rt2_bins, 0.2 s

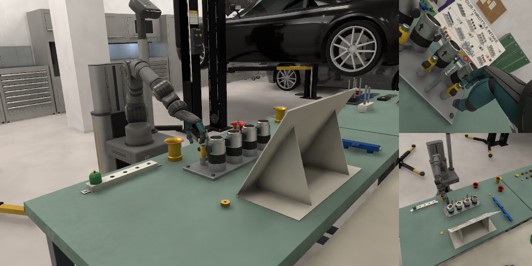R 623 -141 97, 21 -1 -98, 98 4 21, 37, tips 12 14 104, 18 64 105, 4 64 105. Base. Camera 1360 -859 419, -68 68 -28, 71 70 -4

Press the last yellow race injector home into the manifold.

0 128 128 124 128 128 128 138 128 128 128 128 128 128 128 128 128 128 128 128
